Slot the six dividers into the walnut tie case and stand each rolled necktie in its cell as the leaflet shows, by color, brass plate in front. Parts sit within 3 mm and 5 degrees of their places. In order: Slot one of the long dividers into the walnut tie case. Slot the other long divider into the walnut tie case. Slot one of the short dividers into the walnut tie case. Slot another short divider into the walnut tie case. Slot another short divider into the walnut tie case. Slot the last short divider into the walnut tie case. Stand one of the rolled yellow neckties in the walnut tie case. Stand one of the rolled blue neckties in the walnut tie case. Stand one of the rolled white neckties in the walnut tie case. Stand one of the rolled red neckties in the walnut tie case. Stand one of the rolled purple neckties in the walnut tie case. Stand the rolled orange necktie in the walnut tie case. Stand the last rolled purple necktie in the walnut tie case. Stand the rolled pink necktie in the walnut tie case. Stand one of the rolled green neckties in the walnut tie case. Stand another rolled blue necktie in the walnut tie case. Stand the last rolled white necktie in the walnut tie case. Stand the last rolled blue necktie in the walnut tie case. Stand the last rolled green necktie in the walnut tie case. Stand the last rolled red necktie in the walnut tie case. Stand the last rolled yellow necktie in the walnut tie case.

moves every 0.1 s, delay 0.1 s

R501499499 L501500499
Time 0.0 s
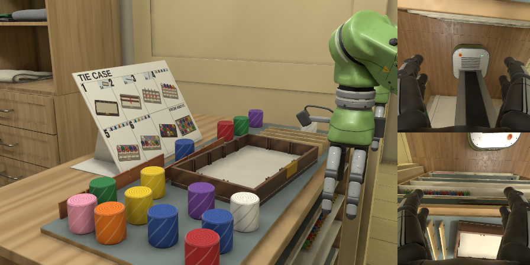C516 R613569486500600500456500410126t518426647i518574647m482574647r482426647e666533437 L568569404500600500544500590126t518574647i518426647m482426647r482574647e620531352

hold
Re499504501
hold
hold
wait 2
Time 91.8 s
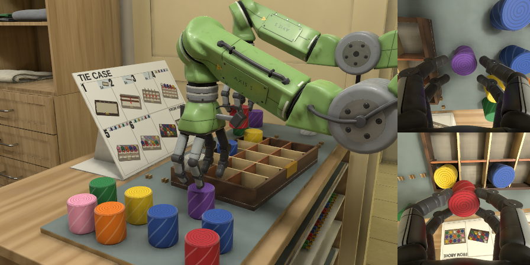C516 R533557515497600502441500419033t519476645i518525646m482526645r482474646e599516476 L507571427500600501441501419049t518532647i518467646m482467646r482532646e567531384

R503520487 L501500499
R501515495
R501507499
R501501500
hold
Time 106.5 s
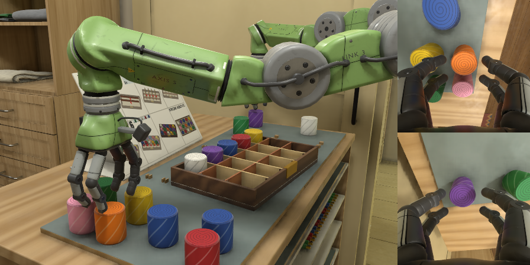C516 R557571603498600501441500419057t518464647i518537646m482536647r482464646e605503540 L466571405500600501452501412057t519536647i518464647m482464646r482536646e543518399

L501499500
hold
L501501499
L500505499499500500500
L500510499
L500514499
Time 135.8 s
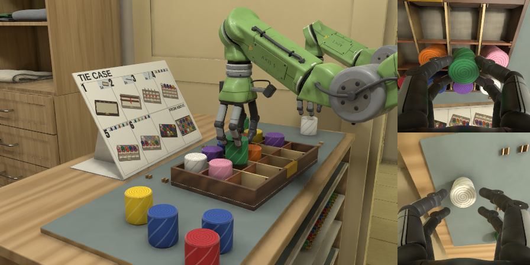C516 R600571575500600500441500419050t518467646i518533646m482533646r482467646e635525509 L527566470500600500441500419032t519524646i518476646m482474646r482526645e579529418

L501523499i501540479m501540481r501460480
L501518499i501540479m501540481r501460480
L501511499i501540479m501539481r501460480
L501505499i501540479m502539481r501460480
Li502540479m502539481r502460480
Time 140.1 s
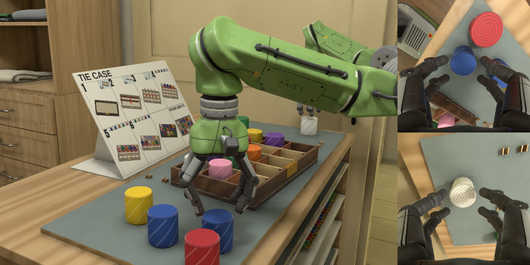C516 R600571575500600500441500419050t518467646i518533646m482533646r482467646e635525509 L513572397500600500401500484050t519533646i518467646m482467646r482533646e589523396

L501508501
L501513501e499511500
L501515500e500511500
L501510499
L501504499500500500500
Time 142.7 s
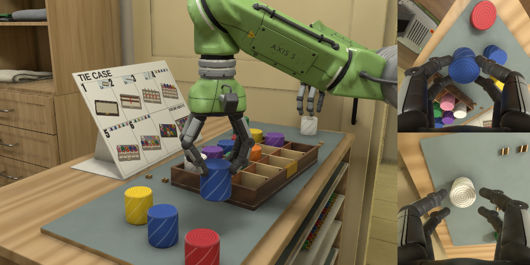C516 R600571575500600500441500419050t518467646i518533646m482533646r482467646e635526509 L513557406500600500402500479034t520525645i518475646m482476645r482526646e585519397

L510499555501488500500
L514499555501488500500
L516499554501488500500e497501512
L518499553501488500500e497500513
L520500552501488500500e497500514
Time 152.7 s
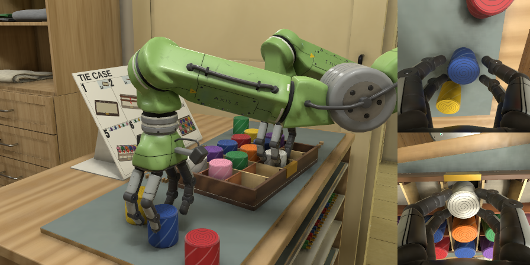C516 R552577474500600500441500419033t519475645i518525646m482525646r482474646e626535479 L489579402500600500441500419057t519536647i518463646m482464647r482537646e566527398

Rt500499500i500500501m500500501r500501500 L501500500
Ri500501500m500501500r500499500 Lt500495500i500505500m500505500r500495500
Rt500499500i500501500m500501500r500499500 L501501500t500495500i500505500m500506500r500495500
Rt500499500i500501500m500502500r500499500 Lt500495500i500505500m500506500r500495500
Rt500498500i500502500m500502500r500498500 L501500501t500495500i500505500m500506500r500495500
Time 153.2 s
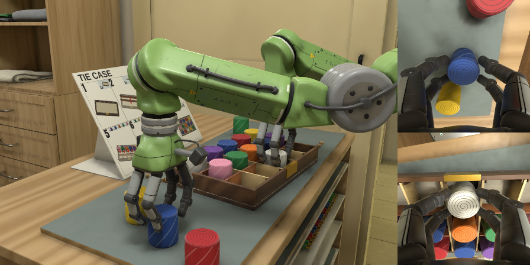C516 R552577473500600500441500419038t519473646i518527646m482527646r482472646e626535479 L489580402500600500441500419044t519529647i518469647m482470647r482531647e566527398

Rt499496500i500504500m500504500r500497500 L501500501t500495500i500505500m500506500r500495500
Rr500497500 Lt500499500i500501500m500502500r500499500
R502496500t500499500 L502496500t500488496i500517495m500518494r500484495
R502489500t500499500i500502500m500502500 L502491500t500477491i500533487m500533486r500468487
R501481502i500502500r500499500 L501480500t500469486i500543479m500543477r500458479
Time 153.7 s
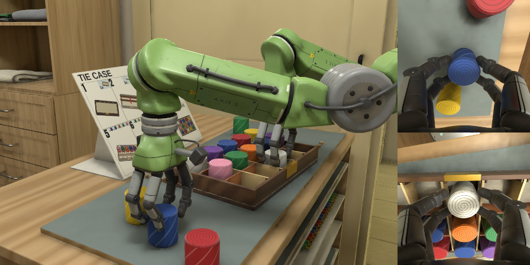C516 R552576473500600500441500419046t519469646i518531646m482531646r482468646e626535479 L489579402500600500441500419037t519526646i518473646m482475647r482526646e566527398

R501476506 L501468500t499470486m500541478
R500478515t500499500e496482504 L504464503i500540480e496491500
R499486529t500499501 L509471508m500540479
R497494542 L518482517t499471487
R496498552 L528492528
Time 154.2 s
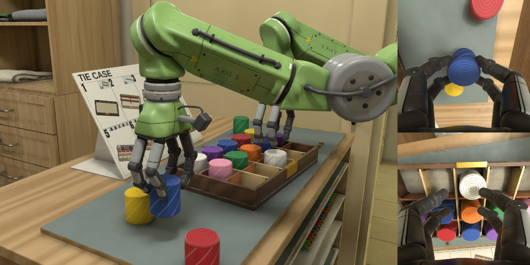C516 R551567482500600500441500419049t518468646i518532646m482532646r482468646e625528481 L491565404499600500442500419034t520525646i518474646m482476646r482525646e566523398

R495499556 L535497536
R496500557 L540499539
R496499557 L542499541
R496498557 L542499541
R495499557 L542500541
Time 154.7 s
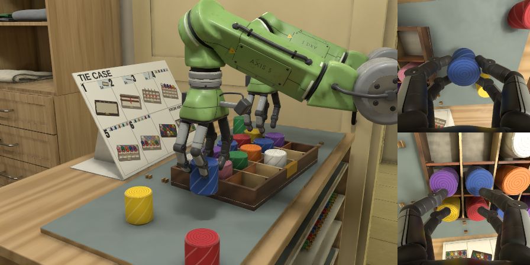C516 R548567511500600499441499419049t518468647i518532646m482532646r482468646e620526489 L510564423499600500441499419034t520524646i518474646m482476646r482525646e579525401

R495499557 L542500541
R495499557 L539501538
R495499557 L535501534
R495499557 L527502525
R495499556 L516503515
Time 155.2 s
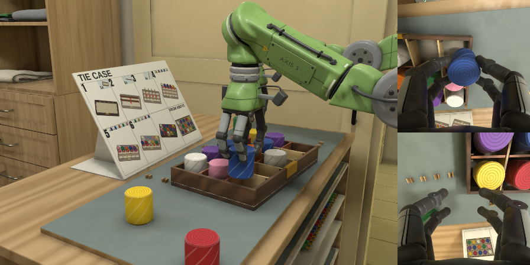C516 R544567541500600499441499419049t518468647i518532646m482532646r482468646e611521502 L529564443499600500441499419034t520524646i518474646m482476646r482525646e590527402

R495499556 L507503506
R494499556 L503502502
R495501551
R496504542
R497507529
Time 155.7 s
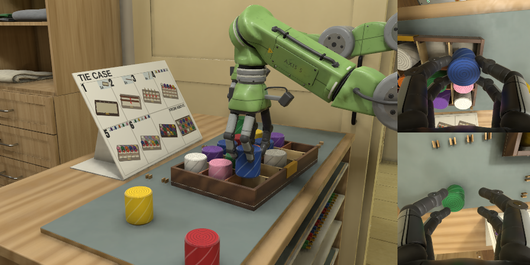C516 R541568569501600499441499419049t518468647i518532646m482532646r482468646e601513520 L531566446500600500441500419034t520524646i518474646m482476646r482525646e591529403

R498508514
R500507504
Lt498471487i501541479m501540479r501461480
hold
hold
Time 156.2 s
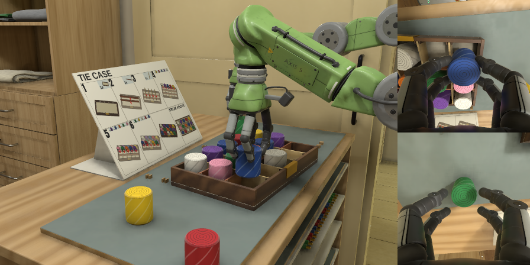C516 R541571576500600500441500419049t518468647i518532646m482532646r482468646e599510525 L532565446500600500441500419034t519525646i518474646m482476646r482525645e591528403

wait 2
Li501540479m501541479r501461481
R500499498 L500500498
Li501540479m501541479r501461481
Li501540479m501541479r501461480
Li501540479m501541479r501461480
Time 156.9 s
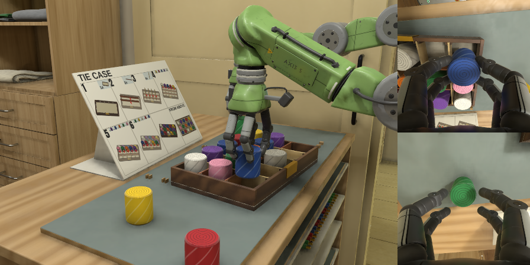C516 R540571575500600500441500419049t518468647i518532646m482532646r482468646e599510525 L531566445500600500441500419034t519525646i518474646m482476646r482525646e591529403

L501499499i501540479m501541479r501461480
R501500499t500497500i500503500m500503500r500497500 Li501540479m501541479r501461480
R502503499t500496500i500504500m500504500r500496500 L501503499i501540479m501541479r501461480
R502507499 L501507499i501540479m501541479r501461480
R502513499 L500515499i501540479m501541479r501461480e501504500
R502517499e499501501 L500521499i501540479m501541479r501461480e501508499
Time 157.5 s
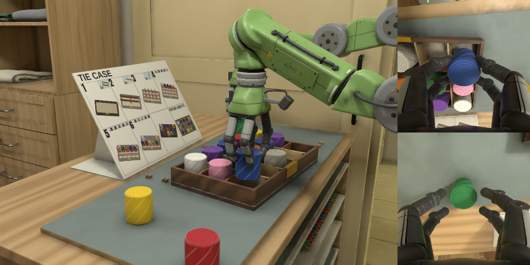C516 R540573575500600500441500419056t518464647i518536646m482536646r482464646e599511525 L531568445500600500441500419034t519525646i518474646m482476646r482525645e591530402

R502515499e499503501 L501522499i501540479m501541479r501461480e501506499
R501508499 L501518499i501540479m501541479r501461480
R501503499 L501511499i501540479m501541479r501461481
L501505499i501540479m501541479r501461481
Re499498501 Li501540479m501541479r501461480e498505502
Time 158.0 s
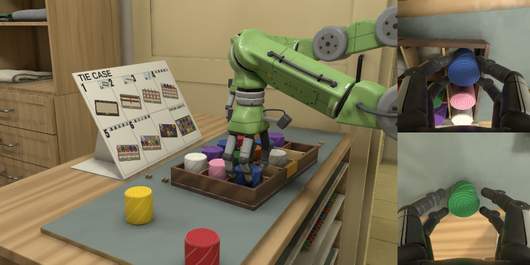C516 R541579575500600500441500419056t518464647i518536646m482536646r482464646e599513525 L531577445500600500441500419034t519525646i518474646m482476646r482525646e592533401

Li501540479m501541479r501461480
Li501540479m501541479r502461480
Li502540479m502541479r502461481
Rt500503500i500497500m500497500r500503500 Lt499478491i501532486m501532486r501469487
Rt500505500i500495500m500495500r500505500 Lt500492498i500512497m500512497r500489497
R501500499t500505500 Lt500501500i500500501m500500501r500500501
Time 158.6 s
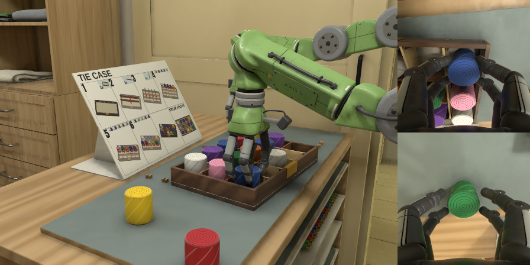C516 R541579575500600500441500419054t518465647i518535646m482535646r482465646e599512525 L531577445500600500441500419035t519525646i518474646m482475646r482525646e592534401

Rt500505500i500495500m500495500r500505500 Lt500501500i500499500m500499500r500501500
R501500499t500506500i500495500m500495500r500505500 Lt500501500i500499500m500499500r500501500
R501500499t500506500m500495500r500505500 Lt500502499i500499499m500498499r500501499
R501501499t500506500i500495500m500495500r500505500 Lt499504500i500496500m500495500r500504500
Rt500501500i500496500m500501500r500499500 Lt499506500i500495500m500494499r500505500
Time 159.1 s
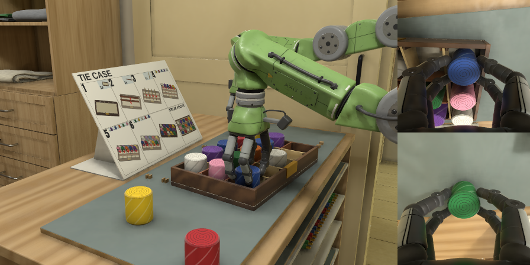C516 R541580575500600500441500419039t518473647i518528646m482529647r482471647e599513525 L531577445500600500441500419041t520528646i518471646m482472647r482528646e592534401

R501499499t500506498i500493498m500492498r500508498 Lt499504501m500495500
R501494499t500518494i500477492m500475492r500525492 L500493499i500498500m500498500
R501487499t500528488i500464484m500461483r500539483 L500485499
R501472499t500522491i500470488m500468487r500531487 L498478497
R501461498i500470488m500468487 L494477492
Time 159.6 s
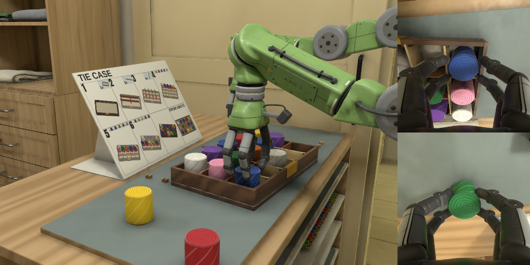C516 R541577575500600500441500419033t519477646i518525646m482527646r482474646e600512525 L531573445500600500441500419050t518533647i518467646m482467646r482533646e592533402

R501457497t499522491i500468486m500466485r500532486e498489501 L486482481e494483500
R503461495t499525489i500464483m500462482r500536483e498488500 L480492469e496490499
R506472486t499528487i500460480m500458479r500540480 L476498458
R510485475 L475500451
R516494461 L477500447
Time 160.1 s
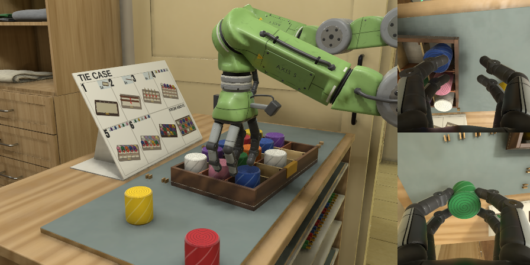C516 R542559572499600500441500419032t519477646i518525645m482526646r482475646e601508523 L522567431500600501441501419050t518533647i518467646m482467646r482533646e590527401

R521497452 L480499446
R523499447 L484499445
R523500446 L485499444
R523501445 L486499444
R523501446 L486500446
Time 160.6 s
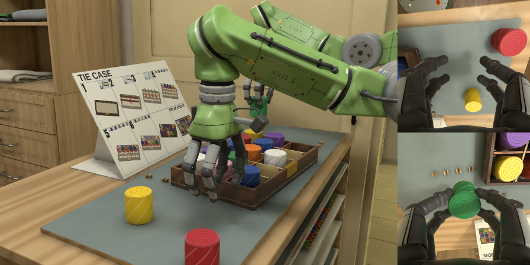C516 R553558547498600501441500419032t519477646i518525645m482526646r482475646e613517507 L512567403500600501441501419050t518533647i518467646m482467646r482533646e587525397

R523501446 L488501450
R523501446e516504483 L491504456e489495492
R523500446 L494508470
R523501447 L497511484
R523502450 L500509494
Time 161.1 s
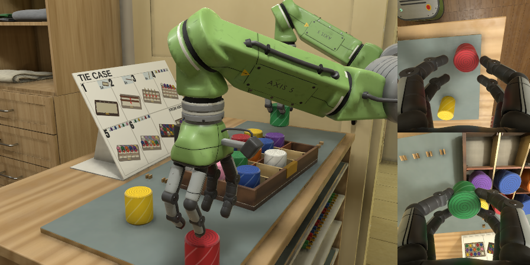C516 R564558519499600501441500419032t519477646i518525645m482526646r482475646e629523491 L507570381500600501441501419050t518533647i518467646m482467646r482533646e582523393

R520503454
R515510467
R510517479
R505518490
R502513497 L500499500
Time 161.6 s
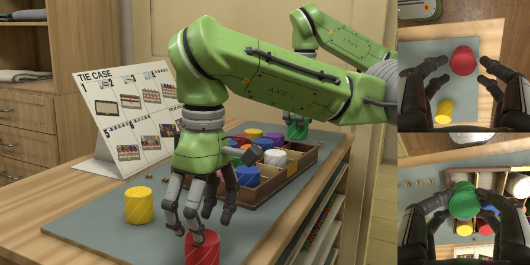C516 R572563502499600501441500419032t519477646i518525645m482526646r482475646e641527483 L507572380500600500441500419050t518533647i518467646m482467646r482533646e581525392

R501507500
hold
hold
hold
hold
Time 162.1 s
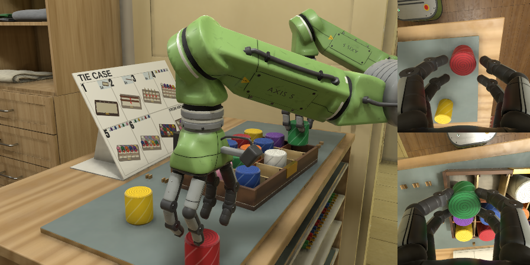C516 R572565501500600500441500419032t519477646i518525645m482526646r482475646e642530483 L507572380500600500441500419050t518533647i518467646m482467646r482533646e581525392

hold
R501500501
Ri501460480m501458479r501540480 L501499501
hold
Ri501460480m501458479r501540480
Ri501460480m501458479r501540480
Ri501460480m501458479r501540480
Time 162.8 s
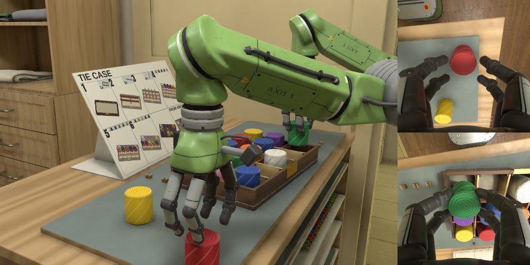C516 R572565502500600500441500419032t519477646i518525645m482526646r482475646e642530483 L507572380500600500441500419050t518533647i518467646m482467646r482533646e581525393

R502501501i501460480m501458479r501540480 L501502500t500503500i500497500m500496500r500504500e499506500
R502505501i501460480m501458479r501540480 L502505501500501500500
R502511501t498528487i502460480m501458479r502540480 L502510501t500503500i500497500
R502518501i502460480m502458479r502540480e503510499 L502513500
R503523501i502460480m502458479r502540480e506507499 L501512500
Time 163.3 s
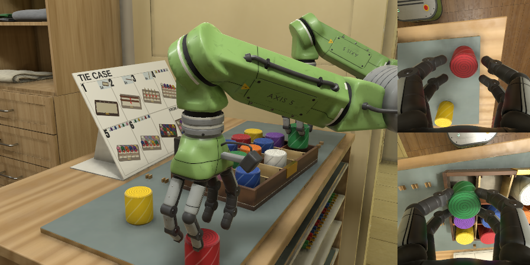C516 R572569502500600500441500419032t519477646i518525645m482526646r482475646e642532483 L507575381500600500441500420056t518536647i518464646m482464646r482536646e582527393

R503522500i502460480m502459479r502540480 L501507500
R501514500i502460480m502459479r502540480 L501502500500500500500
R501508500i502460480m502459479r502540480
R501504500i502460480m502458479r502540480
Ri502460480m502458479r502540480
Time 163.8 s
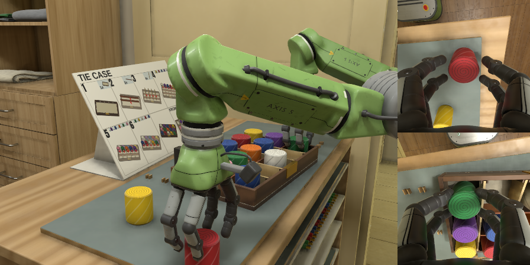C516 R573577502500600500441500419032t519477646i518525645m482526646r482475646e644536483 L507578381500600500441500419056t518536647i518464646m482464646r482536646e582529393

Ri502460480m502458479r502540480
Ri502460480m502459479r502540480
Ri502460480m502459479r502540480
Rt499515495i501478493m501477493r501522493 Lt500495500i500505500m500505500r500495500
Rt500499500i500499500m500499500r500501500 L501500500
Ri500501500m500501500r500499500 Lt500495500m500505500
Rt500499500i500501500m500501500r500499500 L501501500t500495500i500505500m500505500r500496500
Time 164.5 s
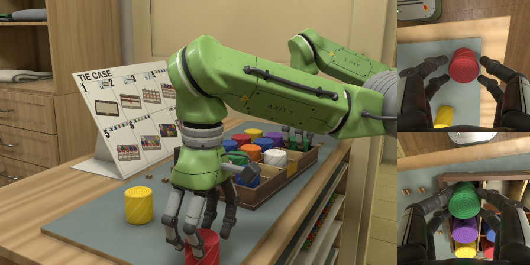C516 R573577502500600500441500419035t519475646i518526646m482528646r482473646e644536483 L507578381500600500441500419049t518532647i518468646m482467646r482533646e582529393

Rt500499500i500501500m500501500r500499500 Lt500495500i500505500m500505500r500496500
Rt500498500i500502500m500502500r500499500 L501501500t500495500m500505500r500496500
Rt499493500i500506500m500505500r500495500 Lt500495500i500505500m500501500r500496500
Rt499492500i500507500m500506500r500494500 Lt500501500i500505500r500496500
R501496500t499495500i500505500m500504500r500496500 L502497500t500499500i500501500m500502500r500499500
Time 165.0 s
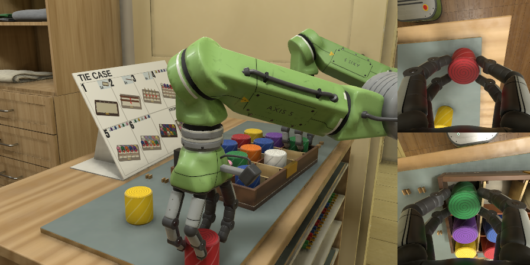C516 R573577502500600500441500419045t519470646i518531646m482532646r482469646e644536483 L507579381500600500441500420038t519527647i518473647m482471647r482528646e582530393

R501490500t500499500i500501500m500501500r500499500 L502491500t500487496i500517495m500519495r500484496
R501480501m500499500 L501480500t500475491i500531487m500534487r500469488
R500467505 L501467500t500477491m500532487r500469488
R498457514 L501459501t500477491i500531487m500533487r500468487
R495453527500499500500m500499500 L501458502t499478491
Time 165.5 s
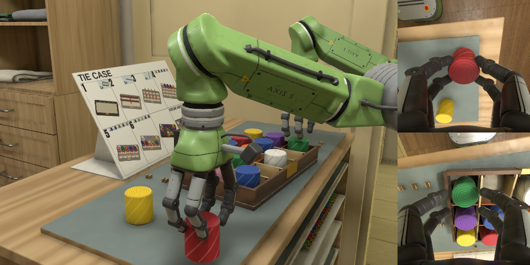C516 R572567504499600500441500419050t518467646i518533646m482534646r482467646e643532483 L507569381500600500441500419033t519524646i518475646m482474646r482526646e581526393

R494458540500498499500 L501467510t499475489i500534484m500536483r500465484
R494467550500497499500 L500479521t499472488i500538481m500540481r500461481
R498479553500497500500 L500491535t499471487i500540480m500541479r500460480
R504490553501497501500 L501496547t499477491i500532486m500534485r500467486
R512497551501497501500 L503499553t499480493i500528489m500530488r500471489
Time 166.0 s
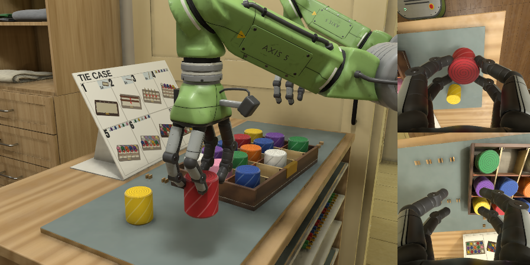C516 R569550526500600499445499417050t518467646i518533646m482533646r482467646e633515490 L506557391500600500441500419032t519524646i518476646m482474646r482526646e580518394

R520499549501497500500 L506499555
R526499546501498500500 L509499553t499477491i500532486m500534485r500467486
R530500543501498500500 L512499552t499474489i500536483m500538482r500463483
R528500535501498500500e503502512 L516499550t499471487i500540480m500541479r500460480
R521500525501498500500e502504509 L520499548e506499510
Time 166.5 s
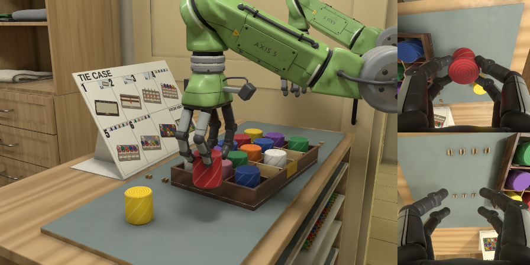C516 R581550551500600499448499414050t518467646i518533646m482533646r482467646e632513499 L510557419500600499441499419032t519524646i518476646m482474646r482526646e580520400

R513500514 L525499546
R506499506 L529499544
L533500541
L537499539
L539499538
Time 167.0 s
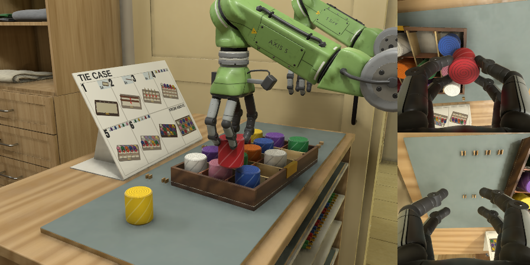C516 R585550556500600500450500414050t518467646i518533646m482533646r482467646e632514501 L524557443500600499441499419032t519524646i518476646m482474646r482526646e585521405

L540500536e511500503
L536504529e510501502
L527510521e507505501
L517516512e505508500
Re499499501 L507516505t499474489i501536483m501537483r501463483e503508499
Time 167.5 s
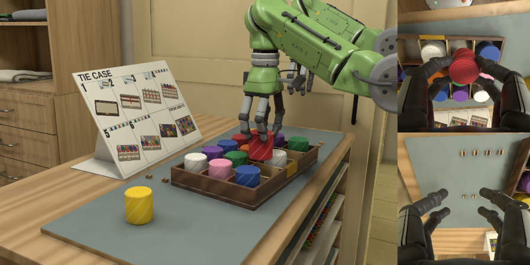C516 R585550556500600500450500414050t518467646i518533646m482533646r482467646e632514501 L541560459500600499441499419032t519524646i518476646m482474646r482526646e590522406

Re500498500 L502513500t499476490i501534484m501536484r501465484e502506498
Lt499480492i501528488m501530488r501471488
Li501528488m501530488r501471488
L501499499500499500500i501528488m501530488r501471488
Li501528488m501530488r501471488
